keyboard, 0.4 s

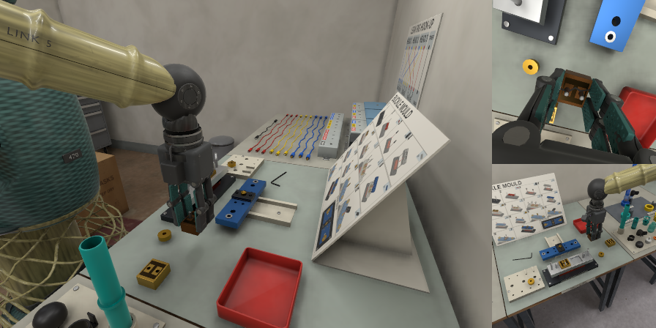R -109 286 396, -1 100 1, 92 1 -38, 38. Camera 372, -1 41 91, 100 2 0

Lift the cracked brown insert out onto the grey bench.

> d4 f48 s19 x38
